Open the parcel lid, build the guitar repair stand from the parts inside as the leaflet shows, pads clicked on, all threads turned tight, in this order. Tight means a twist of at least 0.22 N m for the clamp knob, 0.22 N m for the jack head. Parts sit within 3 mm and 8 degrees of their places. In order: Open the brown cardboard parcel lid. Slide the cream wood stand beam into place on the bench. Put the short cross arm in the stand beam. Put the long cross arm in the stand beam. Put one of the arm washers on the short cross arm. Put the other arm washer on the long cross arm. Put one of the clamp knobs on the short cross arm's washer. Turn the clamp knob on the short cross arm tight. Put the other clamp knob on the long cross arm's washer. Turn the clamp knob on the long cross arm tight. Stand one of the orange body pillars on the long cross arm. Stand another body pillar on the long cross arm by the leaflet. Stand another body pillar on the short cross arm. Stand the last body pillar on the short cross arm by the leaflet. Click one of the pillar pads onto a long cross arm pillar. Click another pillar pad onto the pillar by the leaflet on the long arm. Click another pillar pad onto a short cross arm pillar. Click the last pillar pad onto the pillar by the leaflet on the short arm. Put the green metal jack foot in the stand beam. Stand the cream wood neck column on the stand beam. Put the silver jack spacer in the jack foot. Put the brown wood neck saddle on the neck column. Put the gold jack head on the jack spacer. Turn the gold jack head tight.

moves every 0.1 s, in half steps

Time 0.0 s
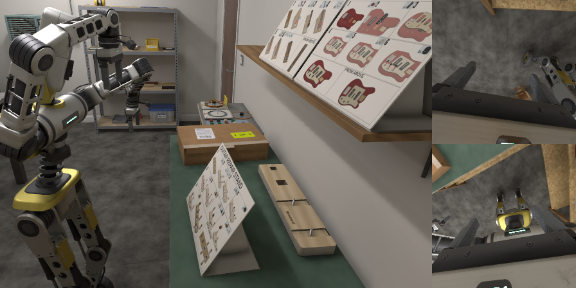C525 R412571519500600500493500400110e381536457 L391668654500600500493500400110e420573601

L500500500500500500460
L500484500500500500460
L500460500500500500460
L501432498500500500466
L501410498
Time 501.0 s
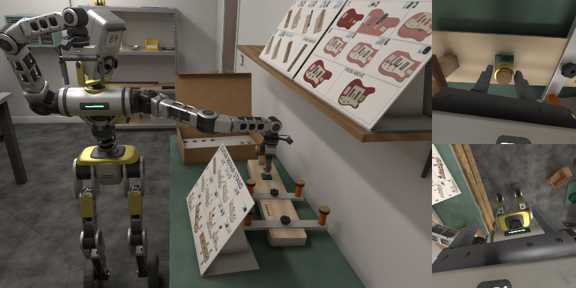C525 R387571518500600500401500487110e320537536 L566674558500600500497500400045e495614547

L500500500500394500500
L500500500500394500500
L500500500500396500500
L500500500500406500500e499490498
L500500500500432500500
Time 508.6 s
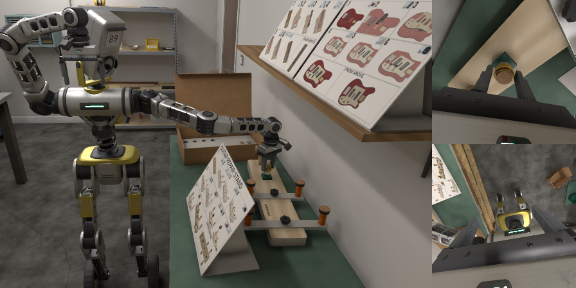C525 R387571518500600500401500487110e320537536 L566674558500600500426500432045e495615547

L500500500500394500500e502490499
L500500500500394500500
L500500500500394500500
L501500502500394500500
L500500500500394500500
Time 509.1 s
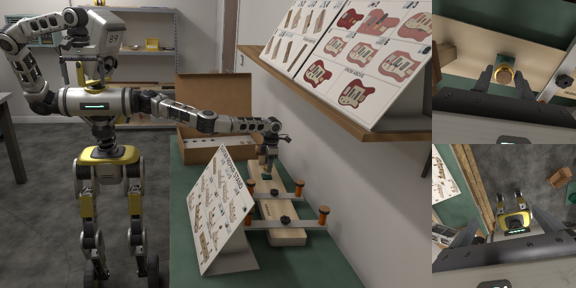C525 R387571518500600500401500487110e320537536 L566674558500600500516500401045e495614547

L500500500500394500500
L500500500500394500500
L500500500500394500500e503492501
L500500500500394500500
L500500500500394500500
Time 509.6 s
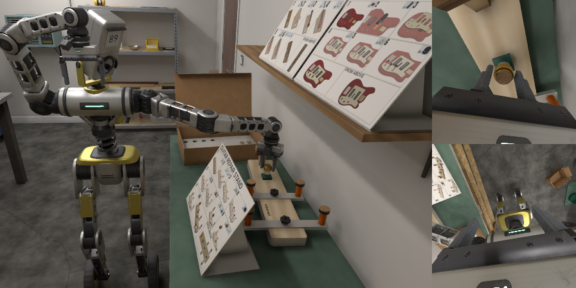C525 R387571518500600500401500487110e320537536 L566674558500600500592500460045e495613547

L500500500500394500500
L502500499500394500500
L500500500500394500500e503494501
L500500500500398500500
L500500500500430500500
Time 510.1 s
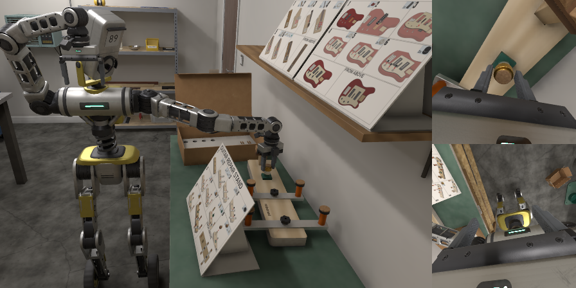C525 R387571518500600500401500487110e320537536 L566674558500600500586500551045e495613548

L500500500500472500500
hold
L500500500500500500460
L500500500500500500460
L501500502500500500490
L501500502500500500490
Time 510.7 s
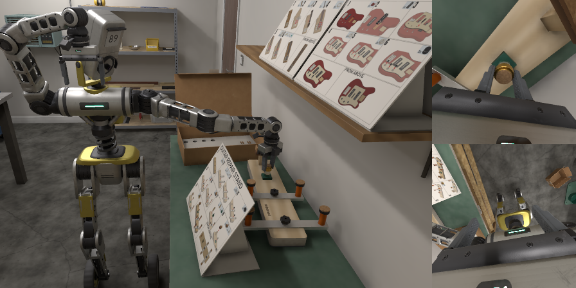C525 R387571518500600500401500487110e320537536 L566674558499600500583501556037e495613548

L500500500500504500490
L500500500500536500500
L500500500500578500500
L501500502499600498500
L501500502499604498500e498494496
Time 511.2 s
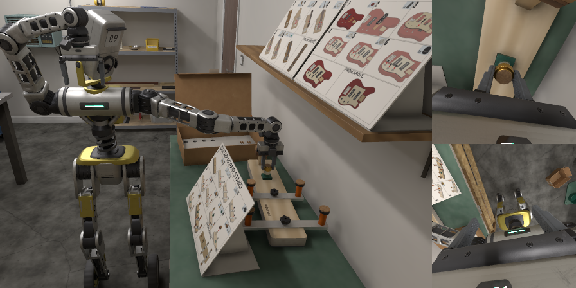C525 R387571518500600500401500487110e320537536 L566674558500600499600500502037e495614547

L500500500500606500500
L500500500500606500500
L501500502500606500500
L500500500500606500500
L500500500499606498500
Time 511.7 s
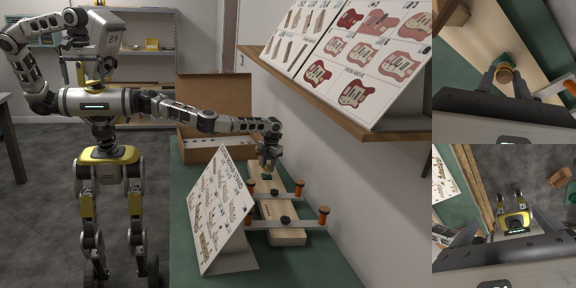C525 R387571518500600500401500487110e320537536 L566674558500600500557500418037e495614547

L500500500499606498500e501498497
L502500499500606500500
L502500499500606500500
L500500500500606500500
L500500500499606498500
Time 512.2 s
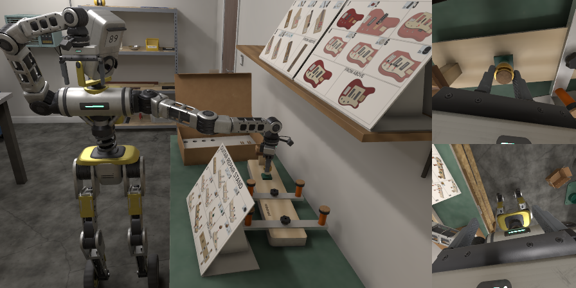C525 R387571518500600500401500487110e320537536 L566674558500600500462500407037e495615548

L500500500499606498500e501498497
L502500499500606500500
L502500499500606500500
L500500500500606500500
L500500500500606500500e499500498
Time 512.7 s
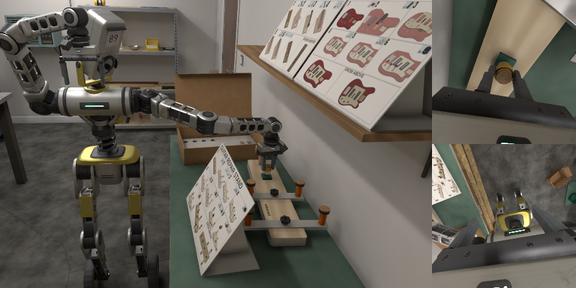C525 R387571518500600500401500487110e320537536 L566674558500600500402500481037e495615548

L500500500500606500500
L500500500500606500500
L500500500500606500500
L500500500500606500500
L500500500500602500500e500500500
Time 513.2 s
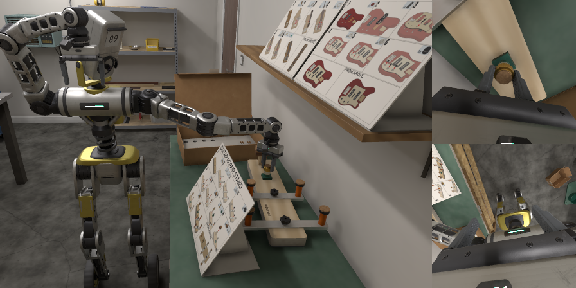C525 R387571518500600500401500487110e320537536 L566675558500600500430500571037e495617548

L500500500500570500500
L500500500500530500500
hold
hold
L500500500500498500510
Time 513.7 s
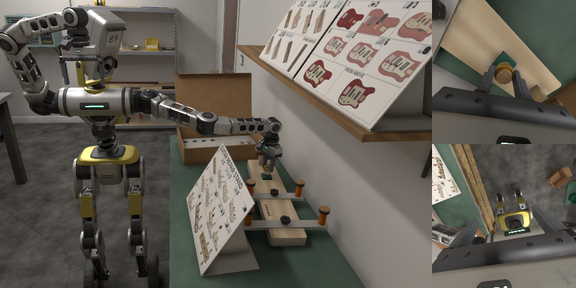C525 R387571518500600500401500487110e320537536 L566675558500600500447500585037e495616548

L500500500500498500508
L500500500500498500500
L500500500500466500500
L500500500500422500500
L500500500500400500500
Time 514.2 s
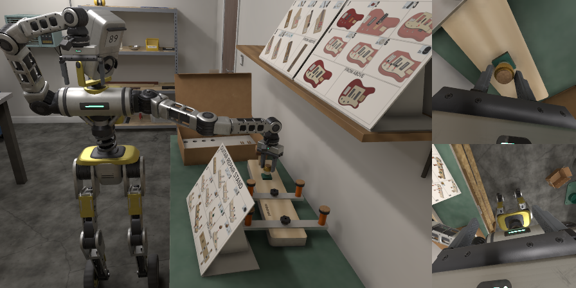C525 R387571518500600500401500487110e320537536 L566675558500600500419500559045e495616547

L500500500500396500500e502494499
L500500500500394500500
L500500500500394500500
L500500500501394502500
L500500500501394502500e501490502
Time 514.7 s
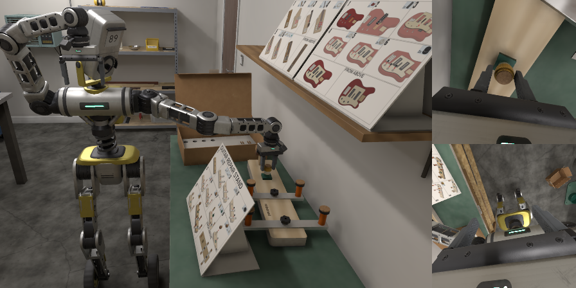C525 R387571518500600500401500487110e320537536 L566675558500600500406500465045e495616547

L501500502500394500500
L500500500500394500500
L500500500500394500500
L500500500500394500500
L500500500500394500500
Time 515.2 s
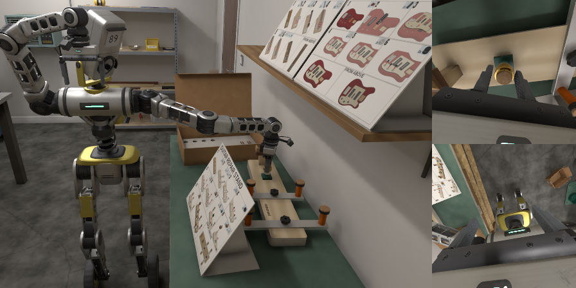C525 R387571518500600500401500487110e320537536 L566675558500600500478500403045e495615547

L500500500500394500500e499492498
L500500500500394500500
L500500500500394500500
L500500500500394500500
L500500500500394500500
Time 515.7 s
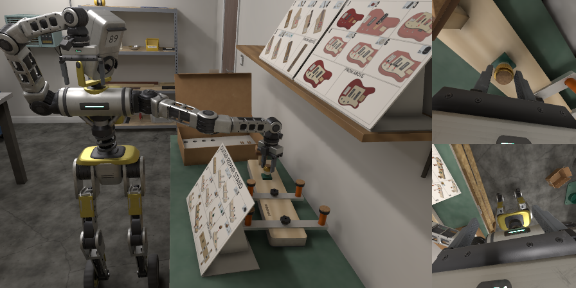C525 R387571518500600500401500487110e320537536 L566675558500600500569500428045e495614547

L500500500500394500500
L500500500500396500500e499490498
L500500500500396500500
L500500500500394500500
L500500500500394500500
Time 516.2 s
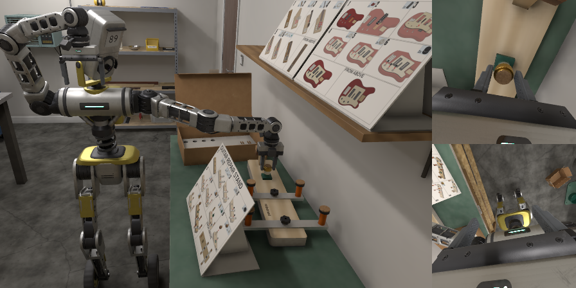C525 R387571518500600500401500487110e320537536 L566675558500600500598500518045e495613547

L500500500500396500500
L500500500500430500500
L500500500500472500500
hold
L500500500500500500460
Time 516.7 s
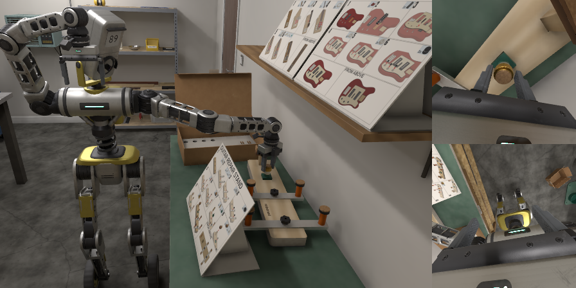C525 R387571518500600500401500487110e320537536 L566675558500600500583500556039e495614547

L500500500500500500460
L501500502500500500490
L501500502500500500490
L500500500500504500490
L500500500500536500500
L500500500500578500500e503494501
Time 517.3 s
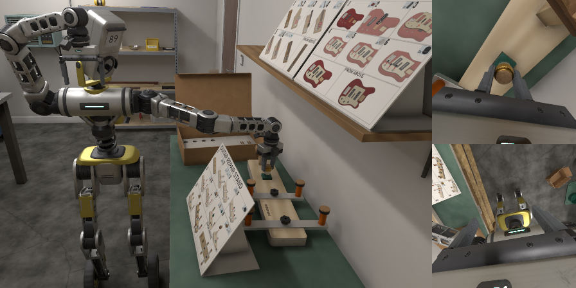C525 R387571518500600500401500487110e320537536 L566675558500600500592500540036e495614547

L501500502500600500500
L501500502500604500500
L501500502500606500500
L500500500500604500500
L500500500500582500500
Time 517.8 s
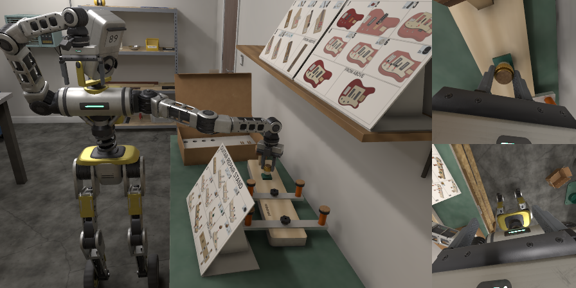C525 R387571518500600500401500487110e320537536 L566675558500600500586500448036e495614547

L500500500500554500500
L501500502500540500500
L501500502500536500500e504494503
L501500502500534500500
L500500500500534500500
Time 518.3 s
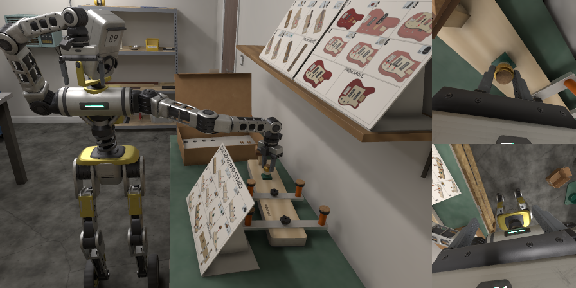C525 R387571518500600500401500487110e320537536 L566675558500600500561500421036e495614547

L500500500500534500500
L500500500500534500500
L500500500500536500500
L501500502500536500500
L501500502500534500500
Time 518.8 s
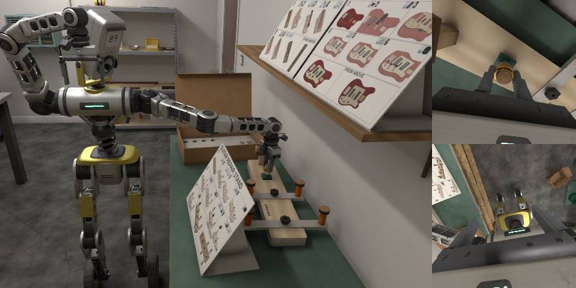C525 R387571518500600500401500487110e320537536 L566675558500600500532500405036e495614547

L501500502500536500500
L500500500500558500500
L500500500500586500500e500500500
L500500500500602500500
L501500502500606500500
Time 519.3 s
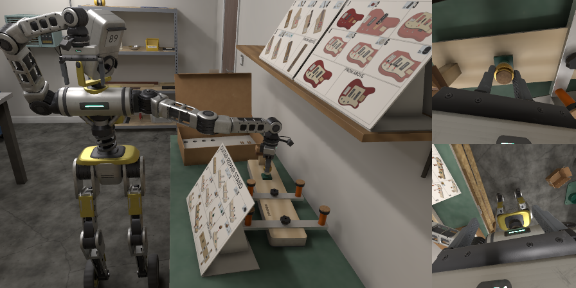C525 R387571518500600500401500487110e320537536 L566675558500600500462500407036e495615548

L501500502500606500500e501500502
L501500502499606498500
L500500500499606498500
L500500500502606499500e501500497
L500500500502606499500
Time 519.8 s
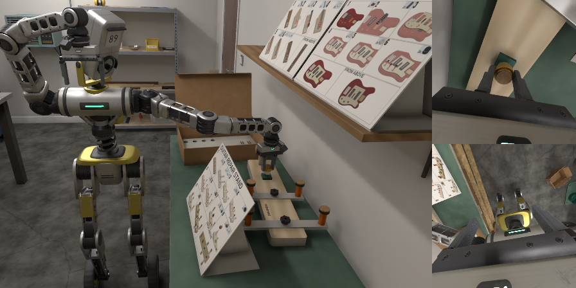C525 R387571518500600500401500487110e320537536 L566675558500600500402500480036e495615547

L501500502500606500500
L501500502500606500500
L501500502500604500500
L500500500500582500500
L500500500500554500500e499494498
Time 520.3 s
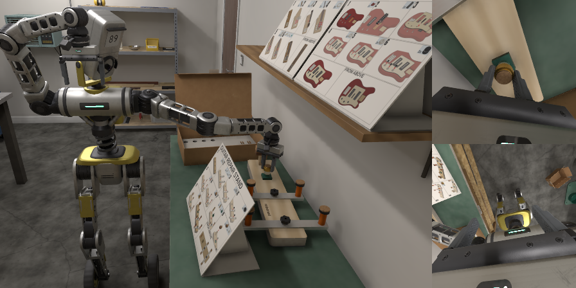C525 R387571518500600500401500487110e320537536 L566675558499600500422500562036e495617548

L500500500500538500500
L501500502500534500500
L501500502500536500500
L501500502500534500500
L500500500500522500500
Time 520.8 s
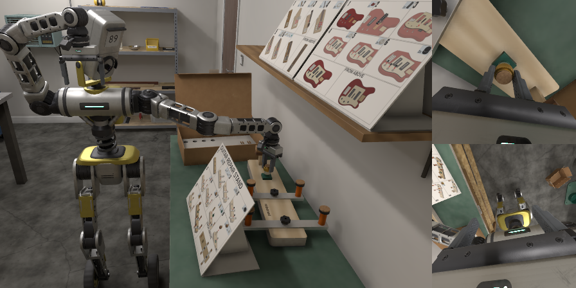C525 R387571518500600500401500487110e320537536 L566675558499600500445500584036e495616548

hold
L500500500500502500500
hold
L501500502500500500510
L501500502500500500509
hold
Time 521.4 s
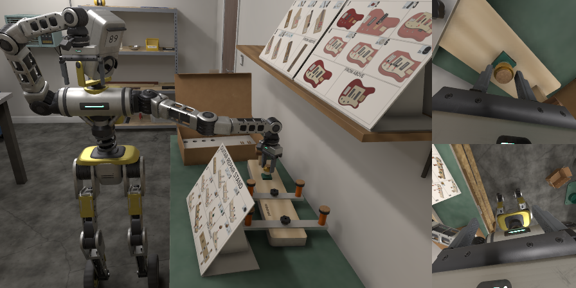C525 R387571518500600500401500487110e320537536 L566675558500600500447500585045e495616548

hold
L499500498500496500500
L499500498500464500500
L499500498500424500500
L502500499500400500500
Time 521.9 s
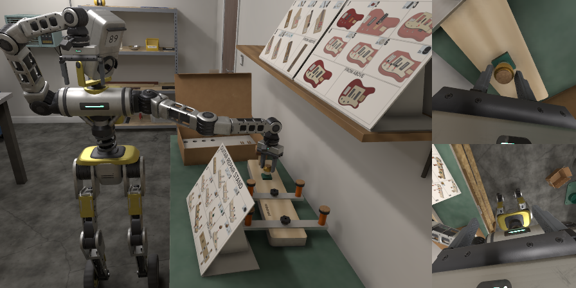C525 R387571518500600500401500487110e320537536 L566675558500600500419500559045e495616548

L500500500500398500500
L500500500500418500500e502494499
L500500500500446500500
L500500500500462500500
L500500500500464500500
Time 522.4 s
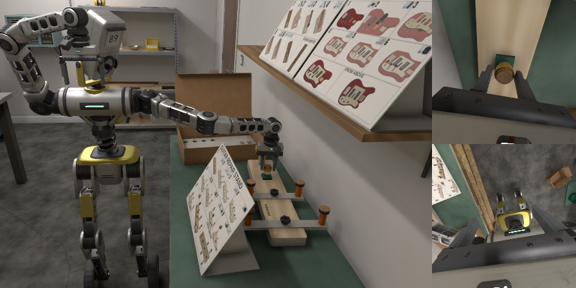C525 R387571518500600500401500487110e320537536 L566675558500600500400500502045e495615548

L500500500500466500500
L500500500500464500500
L500500500501442502500
L500500500501416502500
L501500502500422500500e499490498
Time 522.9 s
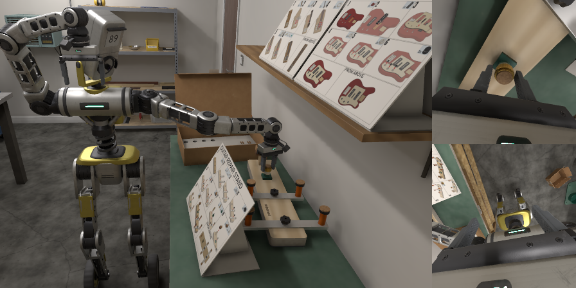C525 R387571518500600500401500487110e320537536 L566675558500600500414500450045e495616548

L500500500500446500500
L499500498500462500500
L500500500500466500500
L500500500500466500500
L500500500500466500500
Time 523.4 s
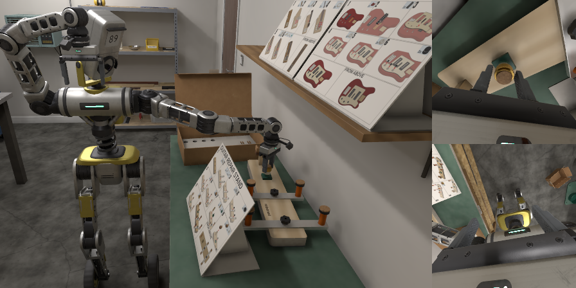C525 R387571518500600500401500487110e320537536 L566675558500600500438500422045e495614548

L500500500500466500500
L500500500500466500500
L500500500500466500500
L500500500500466500500
L500500500500464500500
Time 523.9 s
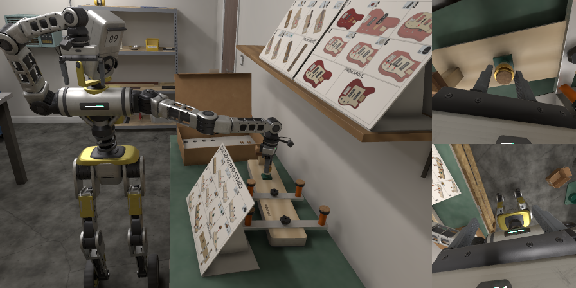C525 R387571518500600500401500487110e320537536 L566675558500600500466500406045e495615547

L500500500500464500500
L500500500500512500500
hold
hold
hold
hold
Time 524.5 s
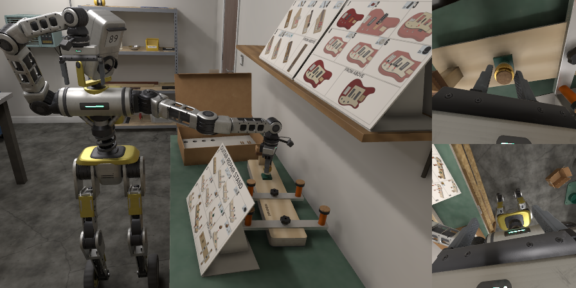C525 R387571518500600500401500487110e320537536 L566675558500600500465500406045e495615547

L500500500500512500460
L500500500500526500460
L500500500500532500463
L500500500500532500500
L500500500500520500500
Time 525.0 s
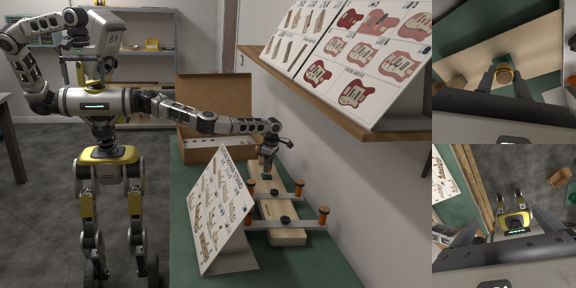C525 R387571518500600500401500487110e320537536 L566675558500600500446500416037e495615548

hold
hold
L501500502500514500500
L501500502500526500500
L501500502500532500500
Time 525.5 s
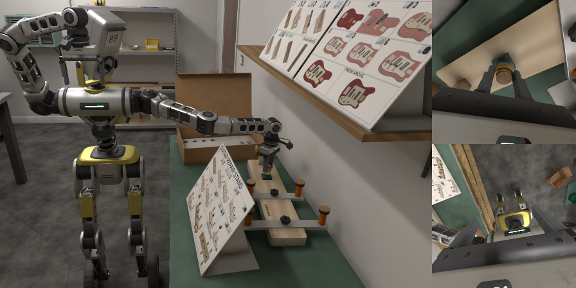C525 R387571518500600500401500487110e320537536 L566675558500600500435500424037e495616548

L500500500500530500500
L500500500500518500500
hold
L501500502500502500500
hold
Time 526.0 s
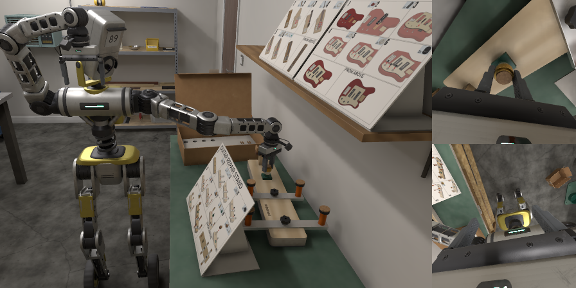C525 R387571518500600500401500487110e320537536 L566675558500600500425500434037e495616548

hold
L500500500500514500500e502494499
L500500500500526500500
L501500502500532500500
L501500502500530500500
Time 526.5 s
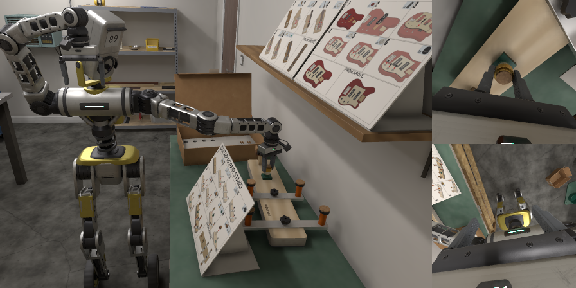C525 R387571518500600500401500487110e320537536 L566675558500600500415499447037e495615548

L501500502500518500500
hold
hold
L500500500500500500510
L500500500500500500508
